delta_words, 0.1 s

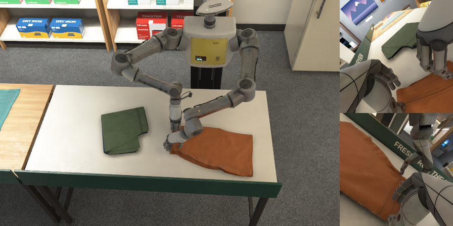R -22 1643 1166, 0 100 0, -7 0 -100, 34, tips 14 26 134, 25 76 135, 6 76 135, -11 77 131. L -43 1643 1024, 0 100 0, 100 0 -1, 37, tips 14 -24 134, 25 -78 136, 6 -78 135, -11 -79 132. Base. Camera 1693, -3 79 61, 100 4 0

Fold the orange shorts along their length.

R right 1 down 22 tipaway 0 close 1t500500500i500499500m500500500r500500500 L down 22 open 1t500500500i500500500m500500500r500500500 B500500500
